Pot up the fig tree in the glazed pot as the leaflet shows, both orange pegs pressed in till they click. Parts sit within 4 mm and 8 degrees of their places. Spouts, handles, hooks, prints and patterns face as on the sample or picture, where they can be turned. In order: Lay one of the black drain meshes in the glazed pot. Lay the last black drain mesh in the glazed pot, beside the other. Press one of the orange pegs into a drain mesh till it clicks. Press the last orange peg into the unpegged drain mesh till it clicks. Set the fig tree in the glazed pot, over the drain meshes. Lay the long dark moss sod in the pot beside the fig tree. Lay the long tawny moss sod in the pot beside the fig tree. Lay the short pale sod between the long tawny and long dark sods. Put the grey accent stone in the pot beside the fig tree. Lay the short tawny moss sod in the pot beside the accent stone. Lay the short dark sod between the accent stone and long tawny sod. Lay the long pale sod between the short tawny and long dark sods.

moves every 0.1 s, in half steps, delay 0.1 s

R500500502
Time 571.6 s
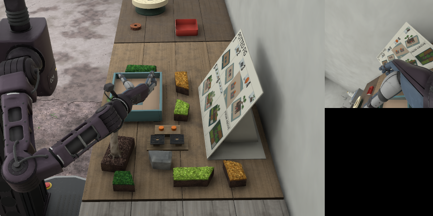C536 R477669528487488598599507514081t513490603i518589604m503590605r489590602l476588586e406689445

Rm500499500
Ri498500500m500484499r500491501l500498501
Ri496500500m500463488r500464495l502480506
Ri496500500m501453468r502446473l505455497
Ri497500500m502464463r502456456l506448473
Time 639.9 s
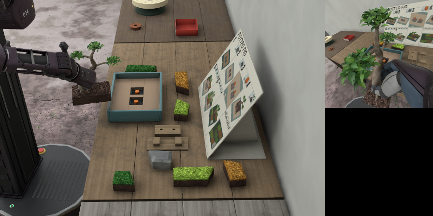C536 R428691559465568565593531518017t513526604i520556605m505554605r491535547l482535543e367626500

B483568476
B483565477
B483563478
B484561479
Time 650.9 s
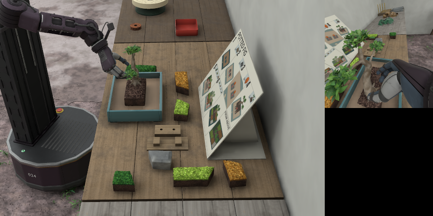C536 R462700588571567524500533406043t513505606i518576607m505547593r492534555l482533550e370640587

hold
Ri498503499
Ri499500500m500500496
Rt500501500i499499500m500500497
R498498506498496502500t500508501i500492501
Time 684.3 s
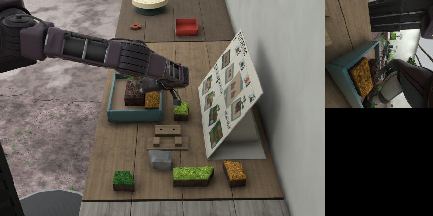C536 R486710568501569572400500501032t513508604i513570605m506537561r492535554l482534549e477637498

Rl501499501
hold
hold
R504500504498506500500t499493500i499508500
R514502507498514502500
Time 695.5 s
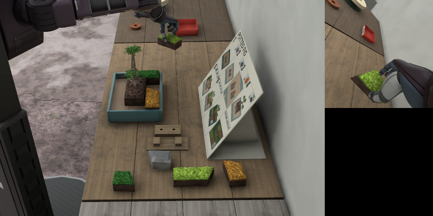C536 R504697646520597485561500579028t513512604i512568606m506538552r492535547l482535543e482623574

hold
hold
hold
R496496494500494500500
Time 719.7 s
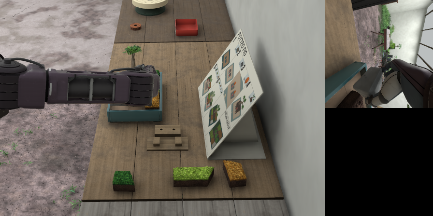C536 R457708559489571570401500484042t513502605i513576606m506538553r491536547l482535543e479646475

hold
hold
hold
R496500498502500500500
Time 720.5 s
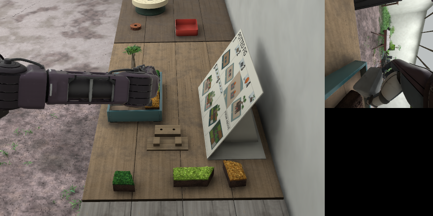C536 R456709560488569571401500483042t512502605i514577606m506538553r491536547l482535543e478647476

R496520498t501525498
R498520500502500500500
R498520500
R498520500
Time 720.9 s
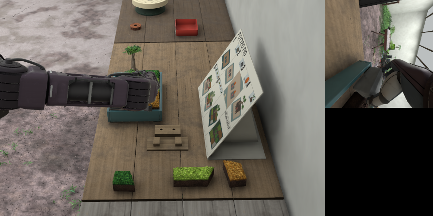C536 R456714560488568572401500484042t512502605i514577606m506538553r491536547l482535543e477650476

R498518498
R496516498
R498512498
R498510498
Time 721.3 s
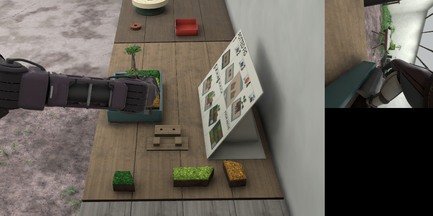C536 R456717560488568572401500484042t512502605i514577606m506538553r491536547l482535543e475653477

hold
R496500500
hold
R498498498t501525498
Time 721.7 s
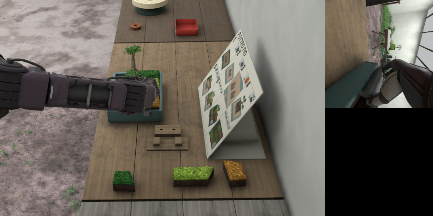C536 R456719560488568572401500484042t512502605i514577606m506538553r491536547l482535543e475654478

hold
hold
R498498500t501513500i500488500
Rt499500500i500499500
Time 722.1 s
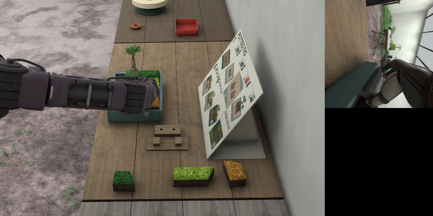C536 R456719560488568572401500484042t513502605i514577606m506538553r491536547l482535543e475654478

Rt499498500i500502500
hold
hold
hold
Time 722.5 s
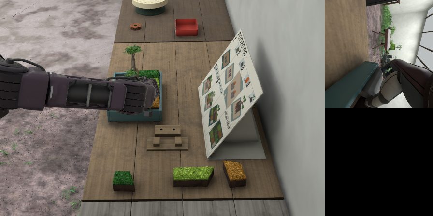C536 R456719560488568572401500484046t513499605i514579606m506538553r491536547l482535543e474654478

R498496498
R496490498
R496482500
R498474500i500499500
R498472500t500499500m500499502r500500501l500500501
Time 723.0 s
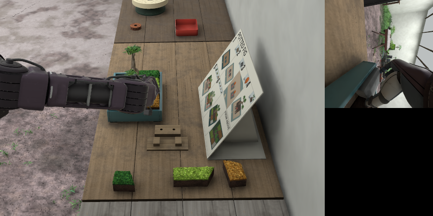C536 R456717560488568572401500484046t512500605i514579606m506538553r491536547l482535543e475653477

R498476500i499501500m500499506r500500503l501498503
R498484498m500499507r500499503l500499503
Rm500499506r500498506l501498503
Rm499500504l500499504
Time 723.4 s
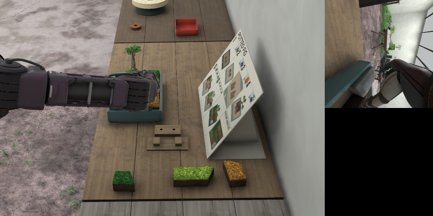C536 R456713560488568572401500484047t512499605i513580606m506536559r492536550l482534545e477650476

Rr500500503
Rm500501502r500500502
Rt501502500i500498500r500499502l500500502
R500496494500506502500t501506501i500495501r500499501l500500501
R503492484498514504500t500502500i499498500
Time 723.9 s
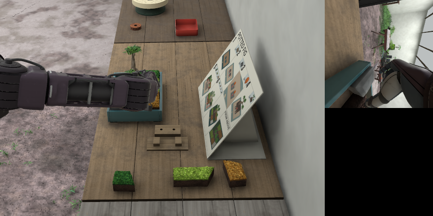C536 R456713560488568572401500484046t512499605i513579606m505537562r492534555l482533549e477650476

R511488470498526506500t500507500i500494500m500500499
R516482457498536510500t500499499i500501499m499500500
R522478445499546514500t500506500i500496500m500500499
R528476437499554516500t500496500i500504500m500500501
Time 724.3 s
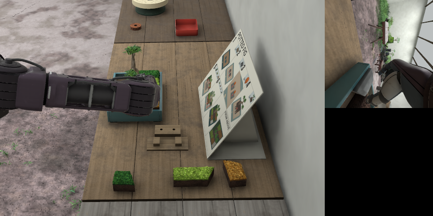C536 R459711555497569573400496500038t513505605i513574606m505537562r492534555l482533550e481649467

R527474433499558516500i500503500
R527474433501558518500i500503499
R531476433501558516500
R536480435501558514500
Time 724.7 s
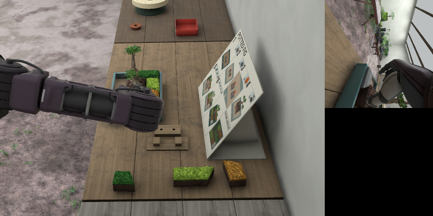C536 R465706543515570570407486534042t513502605i513577606m505537563r492534555l482533550e485645446

R542484438496558512500
R546488440490558510500
R552492440486558511500
R554496442484556513500
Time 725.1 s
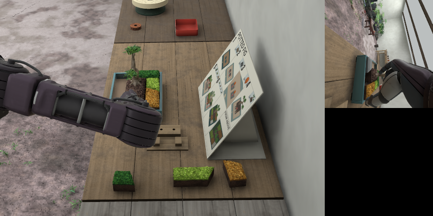C536 R473703529535573559430478568044t513501605i513577605m505537563r492534555l482533550e484641431

R558498442485556517500
R558498442485558517500
R558496442487558519500
R560496442489558518500
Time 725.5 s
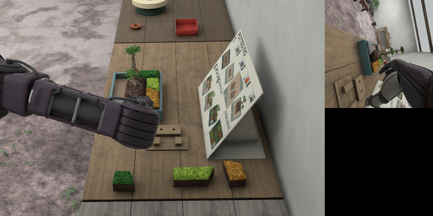C536 R487702515546583531469482593044t513501605i513577605m505537563r492534555l482533550e483635423

R560496442491558520500
R562498442493558522500
R562498442497558522500
R562498442499558520500
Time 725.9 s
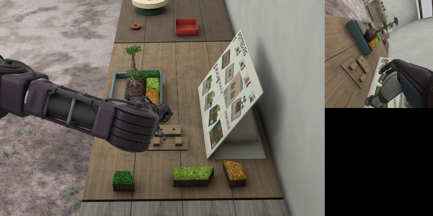C536 R499702502540591507511487599044t513501605i513577605m505537563r492534555l482533550e481632417

R564502444501558520500
R570506449503560520500
R576516459505560520500
R583524469507558518500
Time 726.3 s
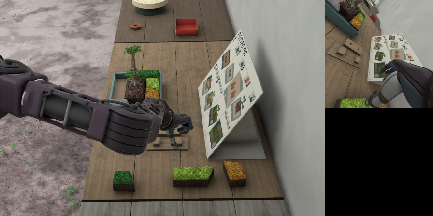C536 R510703491528596495547491588044t513501605i513577605m505537563r492534555l482533550e480630414

R587534479509558516500
R591540483509560514500e520516555
R594544486511560514500e518520561
R594540488510558512500
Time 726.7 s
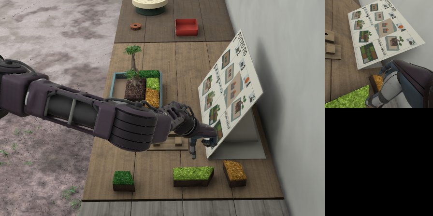C536 R529710484510599492582496557044t513501605i513577605m505537563r492534555l482533550e482633421

R584538487510552508500
R570532489510544506500
R550524492508530502500
R530514495504518500500
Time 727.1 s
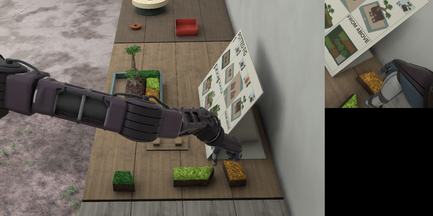C536 R544717482502600497597499526044t513501605i513577605m505537563r492534555l482533550e485638433

R512506498502510500500
R504500500
hold
hold
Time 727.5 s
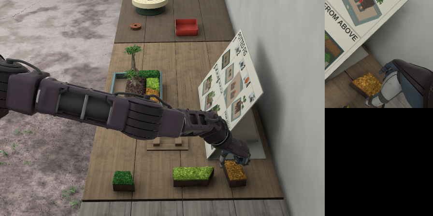C536 R550720481500600500599500514044t513501605i513577605m505537563r492534555l482533550e485641437

hold
R496502500
R496506500
R498514500
R500520500
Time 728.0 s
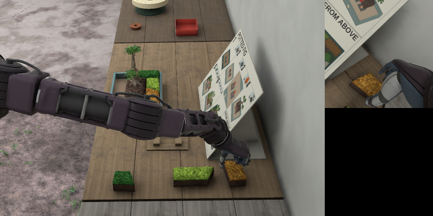C536 R550720481500600500599500514044t513501605i513577605m505537563r492534555l482533550e485641438

R498522500
R498520500
R498516498
R498510500
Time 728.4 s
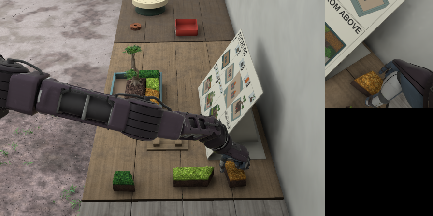C536 R551725481500600500599500514044t513501605i513577605m505537563r492534555l482533550e484644440

hold
R498500500
hold
hold
hold
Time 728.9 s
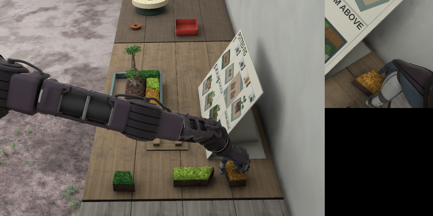C536 R551726481500600500599500514044t513501605i513577605m505537563r492534555l482533550e484645441

Rt500504500i500494500
hold
Ri500494500
Rt500503500i500494500
Rt500503500i500494500
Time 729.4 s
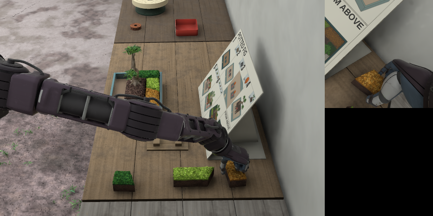C536 R551726481500600500599500514038t513504605i513572605m505537563r492534555l482533550e484645441

Rt500503500i500494500
Rt500503500i500501500
Rt500501500i500498500
Rt500506500i501492500m500500498r500500499l501500499
Rt500512499i501486498m500500497r500500497l501500498
Rt501515499i502485498
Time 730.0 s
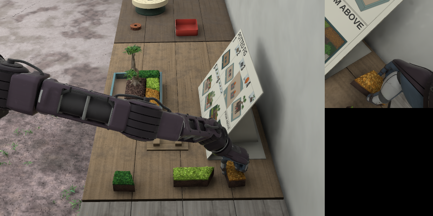C536 R551726481500600500599500514033t513507605i513568605m505537563r492534555l482533550e484645441

Rt501517498i501485497m500500497l501500498
Rt501517498i501485497m500500497r500500498l501500498
Rr500500498
Rm500500497r500500498l500500498
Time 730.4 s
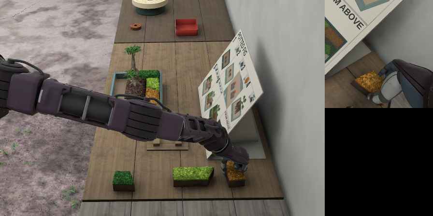C536 R551726481500600500599500514029t513509605i512565605m505537559r492534552l483533547e484645441

hold
R496494500i502485497m500500498r500500498l500500498
R496490500m500500498r500500498
R494482500
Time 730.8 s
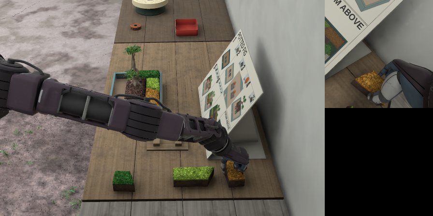C536 R551726481500600500599500514029t513509605i512565605m505537555r492533550l482533545e484645441

R486474503
R472462507500498500500m500501498r500501499l500501499
R458452510500494500500
R441442516500492500500
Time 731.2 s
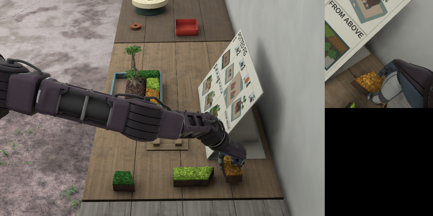C536 R547721482500600500599500515029t513509605i512564605m505538553r492534548l482533544e485642437

R427436521502492502500
R419434521502492502500r499501499l500501500
R419434521500492502500
R427440519500494502500
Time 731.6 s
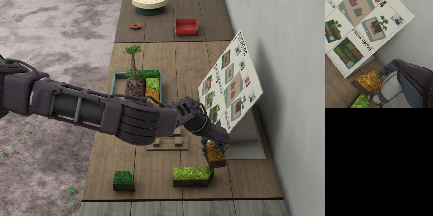C536 R533708485500600501598500520030t513509605i512564605m505538553r492535548l482534543e484635426

R439450516500494502500
R454464514
R470478509500496502500
R484490505
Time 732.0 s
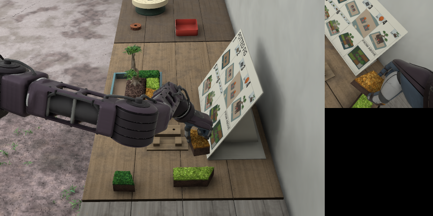C536 R523699488499600501597500523030t513509605i512564605m505538553r491535547l482535543e483631421

hold
hold
hold
B500502498
B501507494
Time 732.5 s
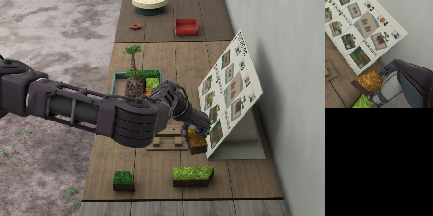C536 R522699489499600501597501524030t513509605i512564605m505538553r491535547l482535543e482631421

B503515487
B504523480
B506530473
B507537466
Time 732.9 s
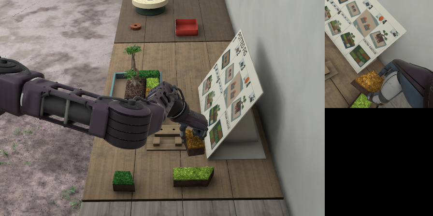C536 R519699487499600501598501521029t513509605i512564605m505538553r491535547l482535543e477631421

B509543461
B510548456
B512553451
B513558446
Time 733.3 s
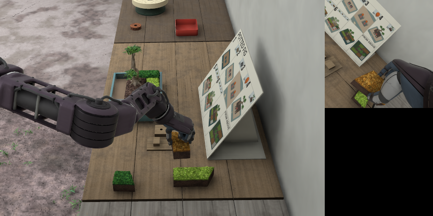C536 R508699483499600501600501509029t513509605i512564605m505538553r491535547l482535543e459631422

B513562444
B514565441
B515567438
B515568437
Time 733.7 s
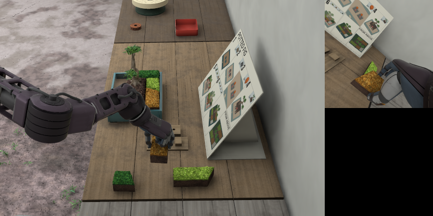C536 R492699479499600501600501492029t513509605i512564605m505538553r491535547l482535543e434631427

B515568438
B516568438
B515566440
B514565441
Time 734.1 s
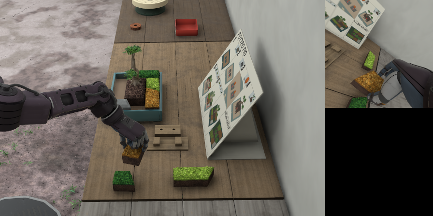C536 R474699478500600501596501473029t513509605i512564605m505538553r491535547l482535543e407631438

R500498502 B513561444
B513557448
B512552452
Rt500515498r500501499 B510547457
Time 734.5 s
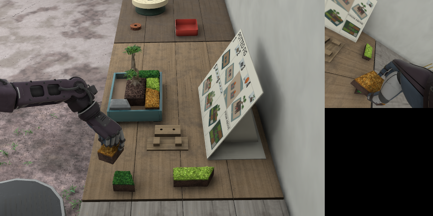C536 R458699480500600502590501456029t513509605i512564605m505538553r491535547l482535543e385631453

B508542461
B507535467
B506529474
B504521481
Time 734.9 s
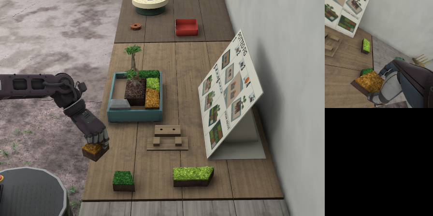C536 R448699483500600502585501447030t512509604i512564605m505538553r491536547l482535543e371631465

B502514487
hold
hold
hold
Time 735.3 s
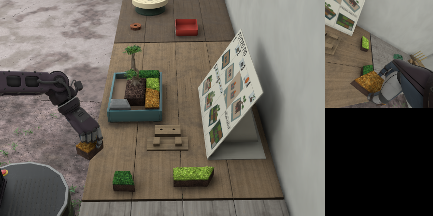C536 R444699485500600501582501442030t512509604i512564605m505538553r491536547l482535543e367631470

hold
hold
hold
hold
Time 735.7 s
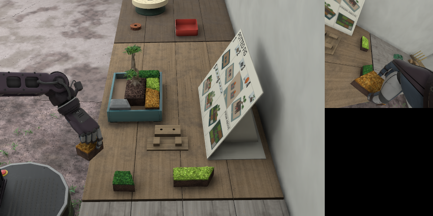C536 R444699484500600502582501442030t512509604i512564605m505538553r491536547l482535543e367631469

hold
R498498512500498500500
R495496528500496500500
R494494552500494500500
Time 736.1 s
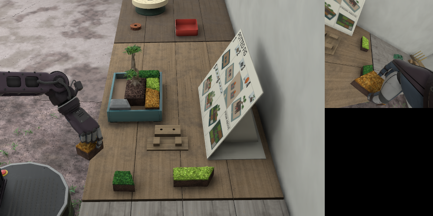C536 R444699485500600502582501443030t512509604i512564605m505538553r491536547l482535543e367631469

R493492570500492500500
R490492592500488500500
R488490607500484500500
R486490615500484500500
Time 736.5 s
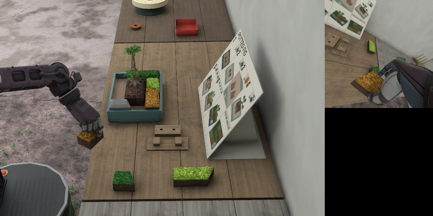C536 R443698498500600502585501447030t512509604i512564605m505538553r491536547l482535543e370632471

R488488615500484500500
R488490615500484500500e555512534
R486490615500484500500e562506542
R486490617500484500500e570488547
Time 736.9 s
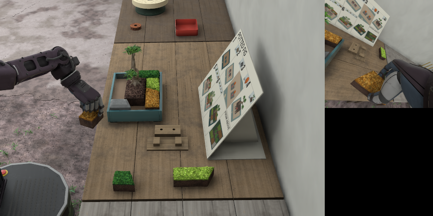C536 R441696518500600501590501456030t512509604i512564605m505538553r491536547l482535543e380635476

R488490615500484500500e580466561
R494494612500482500500e583458573
R500500608500482500500e577462581
R514512604500480500500e571466589
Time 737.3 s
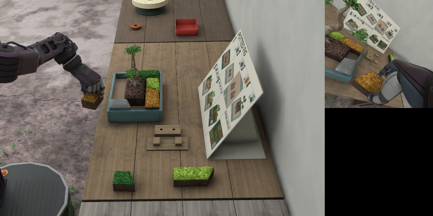C536 R439695543500600501595500468030t512509604i512564605m505538553r491536547l482535543e396631488

R526522597500478500500e564466592
R542532592500474500500e551490590
R549538586498474500500e539514581
R547540576498476500500e526528563
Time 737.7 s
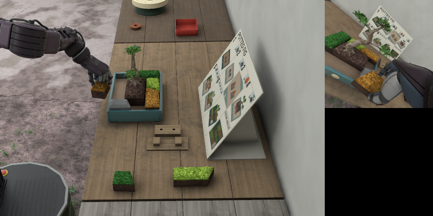C536 R444699563500600501599500483030t512509604i512564605m505538553r491536547l482535543e409625507

R540532565500480500500e518532553
R528524545502484500500
R515514529502490498500
R507506514
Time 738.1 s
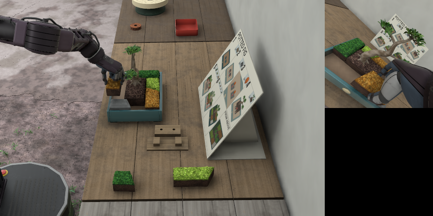C536 R452706575499600500600501496030t512509604i512564605m505538553r491536547l482535543e413631518

R502502506500498500500
R500498502
hold
hold
